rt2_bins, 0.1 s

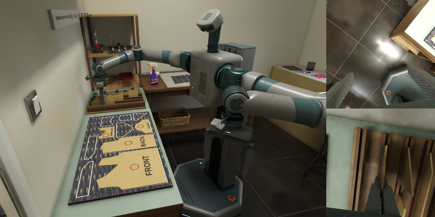R 633 -534 57, 0 0 -100, -19 -98 0, 4. L 334 511 173, 0 0 -100, 57 -82 0, 128. Base. Camera 760 949 679, -35 -83 -44, -92 39 -1

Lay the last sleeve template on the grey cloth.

0 128 130 143 128 128 132 255 128 128 128 128 128 128 0 128 128 128
